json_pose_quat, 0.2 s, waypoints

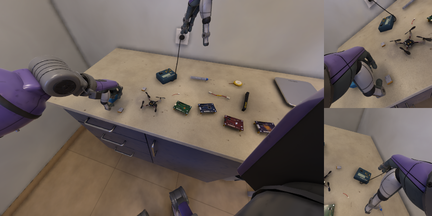R 503 -320 1057, 0 0 -100, 100 0 0, 96, tips 15 -12 123, 21 106 124, 4 106 125, -13 107 122. L 539 -1 846, 0 1 -100, -72 70 1, 20, tips 17 -23 106, 17 -71 108, 6 -43 74, -10 -40 66. Camera 183 -35 1189, 55 -29 -78, -46 -89 0
{"right": {"position": [0.503, -0.320, 1.057], "rotation": [0.000, 0.707, 0.707, 0.000], "gripper": 0.096, "thumb": [0.015, -0.012, 0.123], "index": [0.021, 0.106, 0.124], "middle": [0.004, 0.106, 0.125], "ring": [-0.013, 0.107, 0.122]}, "left": {"position": [0.539, -0.001, 0.846], "rotation": [0.000, -0.388, 0.922, 0.004], "gripper": 0.020, "thumb": [0.017, -0.023, 0.106], "index": [0.017, -0.071, 0.108], "middle": [0.006, -0.043, 0.074], "ring": [-0.010, -0.040, 0.066]}}

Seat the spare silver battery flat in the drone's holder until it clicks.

{"right": {"position": [0.503, -0.321, 1.057]}, "left": {"position": [0.534, -0.002, 0.830], "rotation": [-0.002, -0.394, 0.919, -0.001], "thumb": [0.016, -0.023, 0.106], "index": [0.016, -0.072, 0.108]}}
